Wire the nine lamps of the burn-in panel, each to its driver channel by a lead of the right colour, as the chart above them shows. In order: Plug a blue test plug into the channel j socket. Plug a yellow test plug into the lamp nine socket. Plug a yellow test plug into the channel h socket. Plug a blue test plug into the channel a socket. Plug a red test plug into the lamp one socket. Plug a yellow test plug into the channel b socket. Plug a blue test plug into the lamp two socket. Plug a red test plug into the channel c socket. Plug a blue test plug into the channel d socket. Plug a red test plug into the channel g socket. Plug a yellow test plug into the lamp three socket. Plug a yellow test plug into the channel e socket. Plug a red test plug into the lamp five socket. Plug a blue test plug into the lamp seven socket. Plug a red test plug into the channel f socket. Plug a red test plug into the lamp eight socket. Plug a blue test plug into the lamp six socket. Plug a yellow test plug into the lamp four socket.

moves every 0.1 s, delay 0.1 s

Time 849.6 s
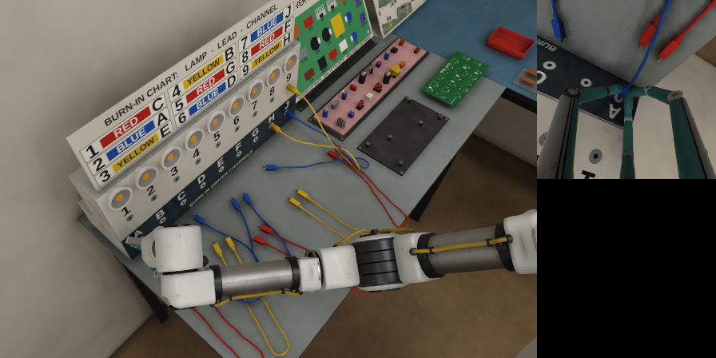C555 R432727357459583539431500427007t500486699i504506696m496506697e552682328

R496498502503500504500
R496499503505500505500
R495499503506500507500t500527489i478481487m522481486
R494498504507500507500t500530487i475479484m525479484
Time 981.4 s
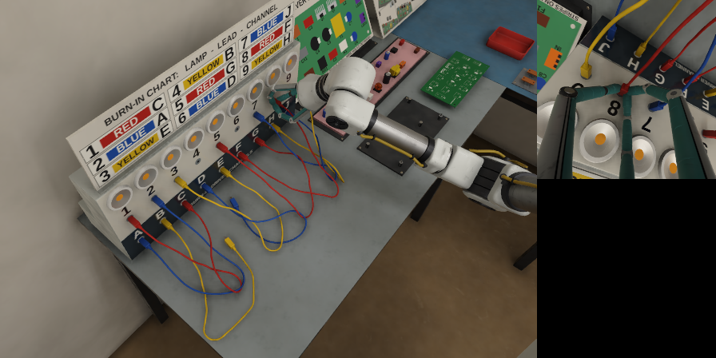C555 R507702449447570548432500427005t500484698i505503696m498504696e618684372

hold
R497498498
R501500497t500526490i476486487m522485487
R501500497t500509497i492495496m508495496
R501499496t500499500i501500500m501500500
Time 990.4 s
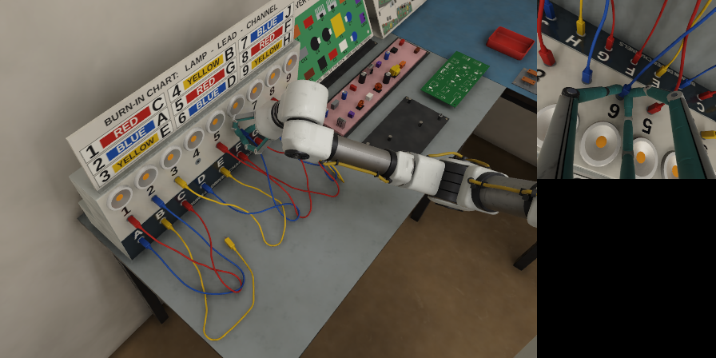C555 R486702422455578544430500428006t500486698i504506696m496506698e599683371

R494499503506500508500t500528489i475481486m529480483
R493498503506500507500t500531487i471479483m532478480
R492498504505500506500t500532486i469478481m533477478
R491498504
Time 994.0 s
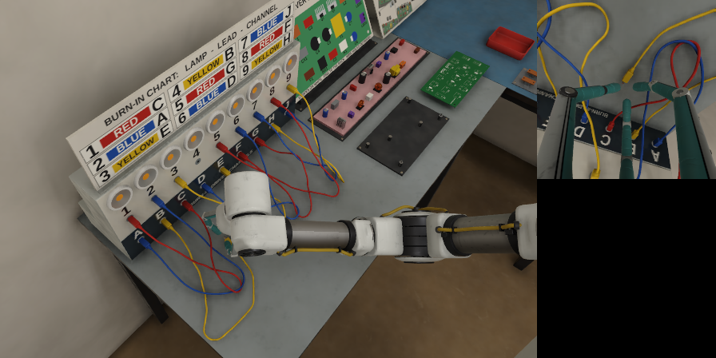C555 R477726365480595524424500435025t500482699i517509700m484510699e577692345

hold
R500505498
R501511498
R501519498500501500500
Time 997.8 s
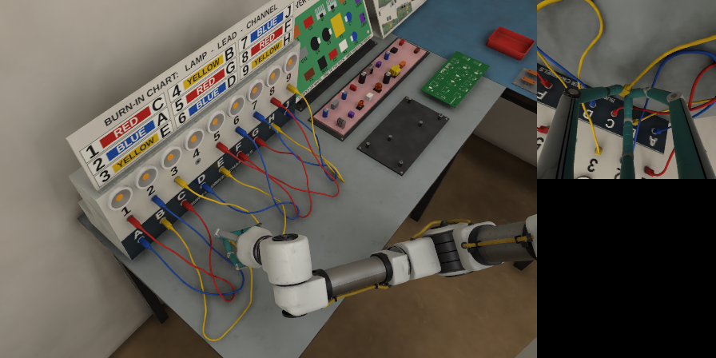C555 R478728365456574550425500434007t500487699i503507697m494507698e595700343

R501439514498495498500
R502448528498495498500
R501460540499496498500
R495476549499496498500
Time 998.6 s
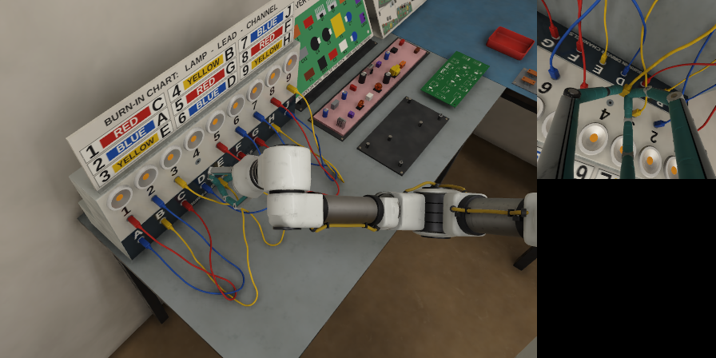C555 R475702387454578542433500426007t500487699i503507697m494507698e587689359

R483499514t500526490i479482488m525482487
R491499506t500520493i486486492m518486491
hold
hold
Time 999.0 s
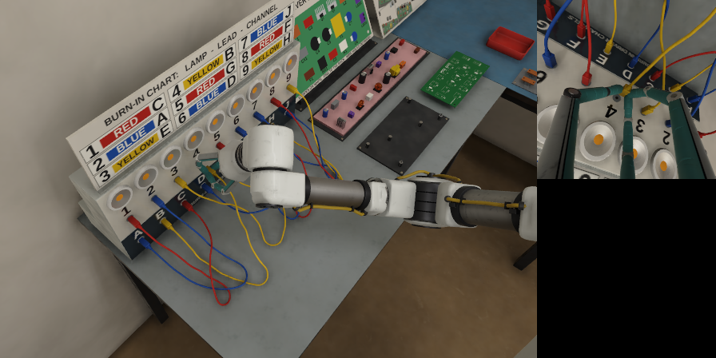C555 R468702394453578541435500424007t500487699i503507697m494507698e583685362

hold
R496500501502502503500t500523491i482484490m522484489
R493501504504504505500t500524491m523483488
R492501505504504504500i481484489
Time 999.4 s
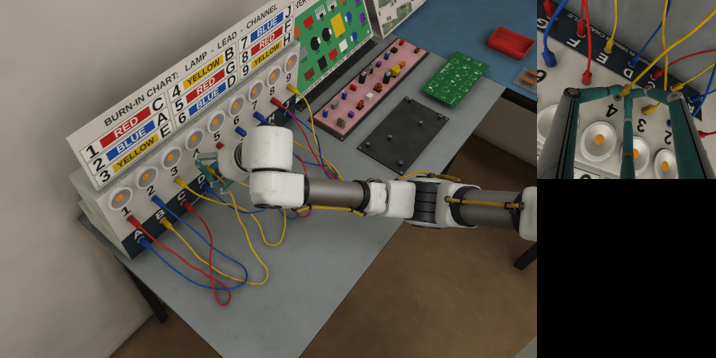C555 R467702395452576543433500425007t500487699i503507697m494507698e583686361

R493499505
R494498504502501503500
R495499502503500504500
R496500502505500506500
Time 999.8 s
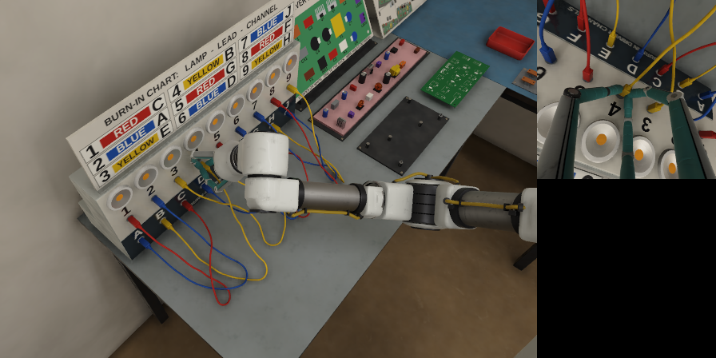C555 R464702397451574546432500427007t500487699i503507697m494507698e582686361

R495500502506500507500t500527489i477481487m526481486
R493500503506500507500t500531487i474479484m529479483
R493500503506500507500t500534485i470477481m533477480
R492499504505500506500t500533485
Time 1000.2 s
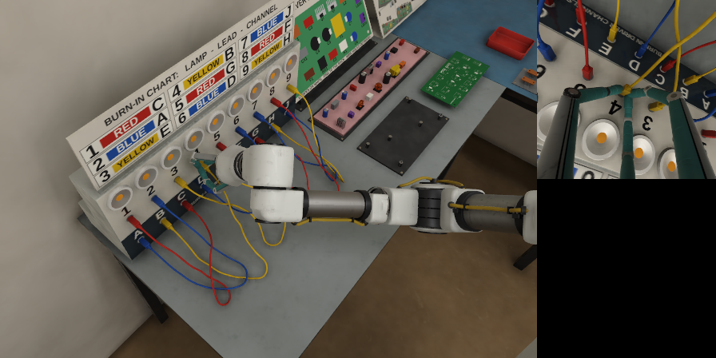C555 R463702397446567551431500427006t500487699i503507696m495507697e586688360

R492499505m532477480
R491499505
R492499505
R493499504501499501500
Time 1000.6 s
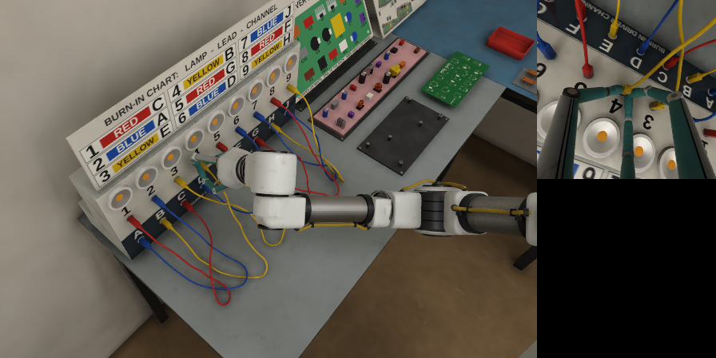C555 R463702398444564553431499428006t500488698i503507696m496507697e587689359

R493499504
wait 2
R495500504
R496500503500499500500
R494500504
R492500506501500501500
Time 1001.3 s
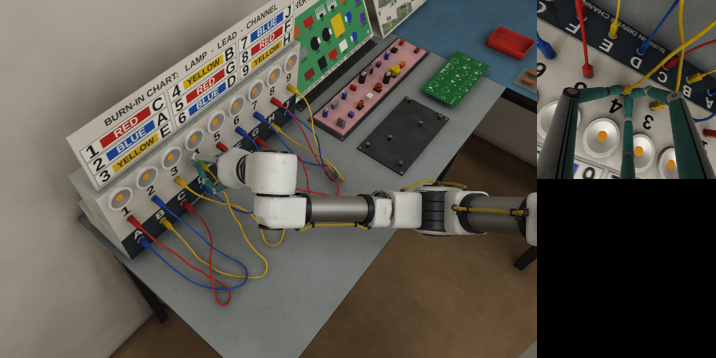C555 R463702398443563553432500427006t500488698i503507696m496507697e587689359

hold
hold
hold
R494501505
R495501504
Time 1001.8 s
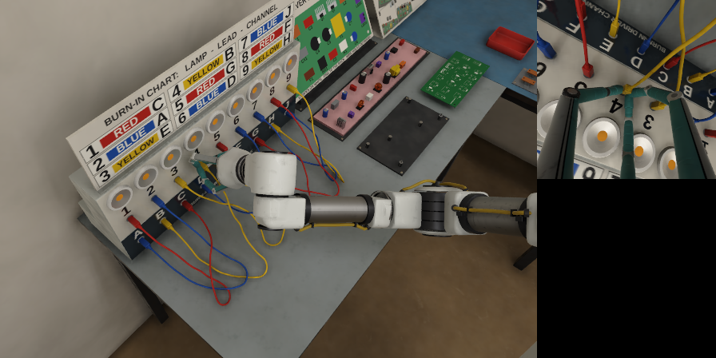C555 R463702398443563553431500427006t500488698i504507697m497507697e587689359

R494501506
R492501506
R493500505
hold
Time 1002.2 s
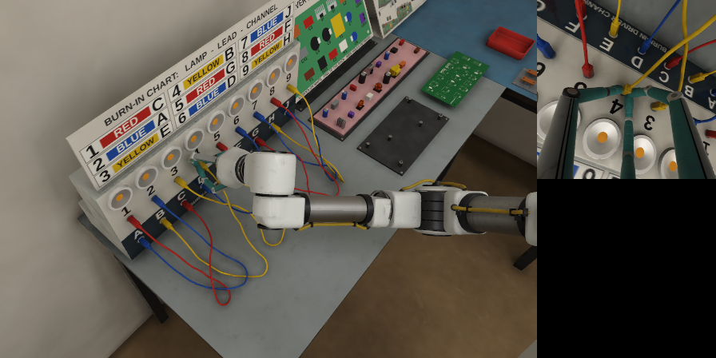C555 R462702399443563553431500427006t500488698i504507697m497507697e587689359

hold
R497500501
R500500498t500525491i476483487m523482487
R501500498t500509497i492494496m508494496
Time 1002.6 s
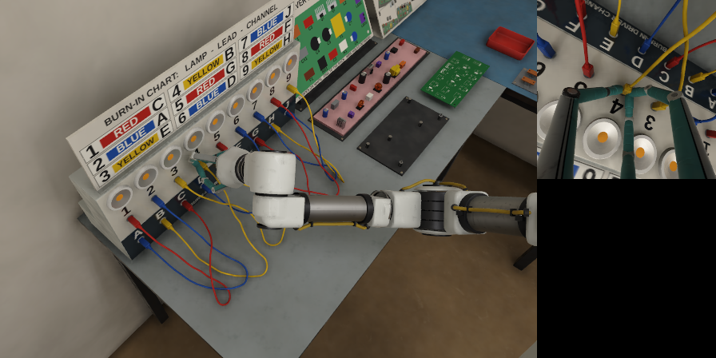C555 R462702399443563553431500427006t500488698i504507697m497507697e588689359

R501499497t500499500i501500500m501500500
R506496493i501500500m500501500
R512492487t500499500i501500500m499501500
R521485480497499497500t500499499i501500500m499501499
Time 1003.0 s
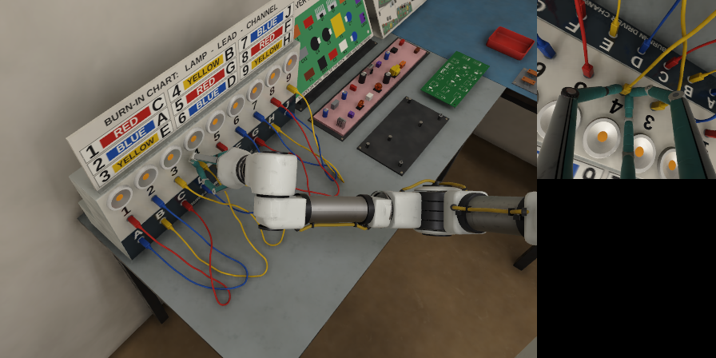C555 R463702398443562553431499427010t500485699i506508697m495508698e588689359

R529479474494499493500t500498499i502501500m498501499
R534474470492499491500t500498500i504502500m496502500
R537472467492499490500t500497501i507502501m492502502
R539469465492499490500t500491501i512504502m487504502
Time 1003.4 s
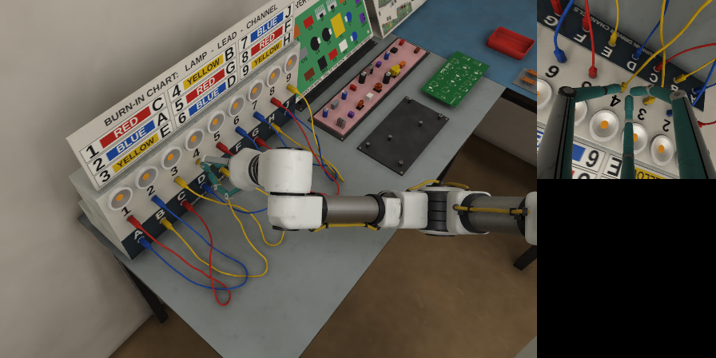C555 R472696390446568549432499427015t500483698i508509697m493509697e590690359

R540468464492499489500t500486501i516506502m484506502
R537470467492499490500t500483501i517508501m483508501
R531472470493498491500t500483500i516508500m483508500e493478526
R528474473493498491500t500485500i514508500m485507500e506446566
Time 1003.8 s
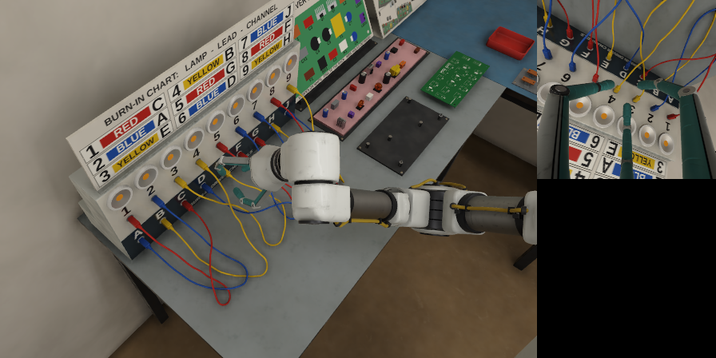C555 R486687378454578541433500425049t500467699i526516699m474516699e587689359

R529477476492499490500t500492500e513422584
R530481480492500489500e513422572
R526485483492500490500m499501500e509439548
R517488486493500493500i501500500e505460528
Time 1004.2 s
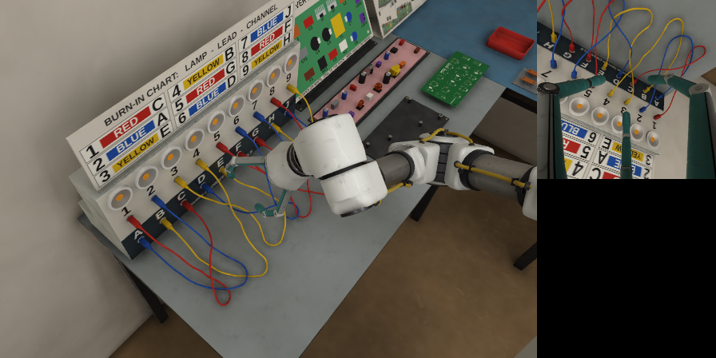C555 R496679369461586534435501424080t500453699i540523699m460523699e589668381

R509493491e503479514
hold
R501498498499499499500
hold
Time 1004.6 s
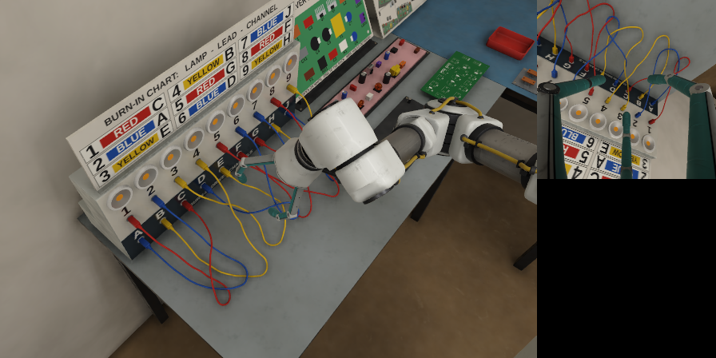C555 R501677365466590529435500424080t500453699i540523699m460523699e589658388

hold
hold
hold
hold
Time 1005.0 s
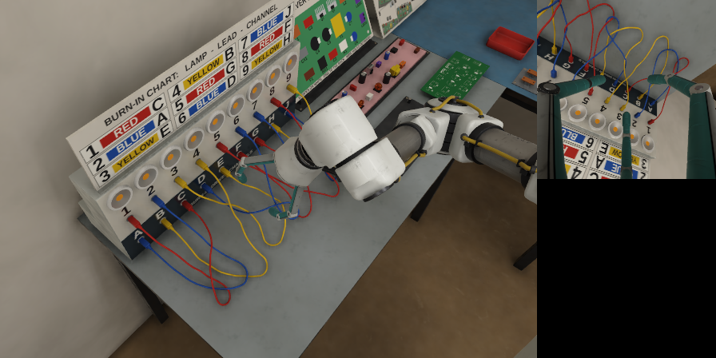C555 R501677366466590529435500424080t500453699i540523699m460523699e589658388

hold
hold
hold
hold
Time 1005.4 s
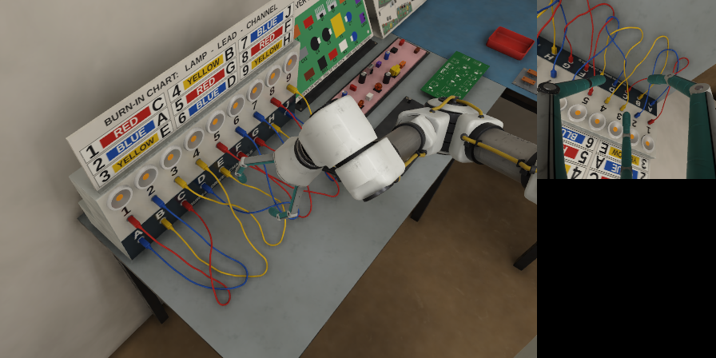C555 R500677366467590529435500424080t500453699i540523699m460523699e589658388

hold
hold
hold
hold
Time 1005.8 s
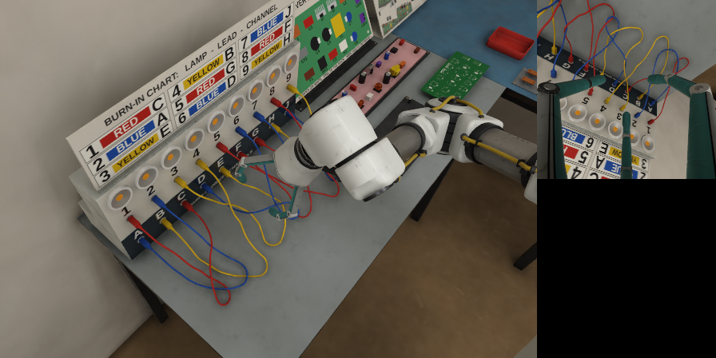C555 R500677366467590529435500424080t500453699i540523699m460523699e589658388

done
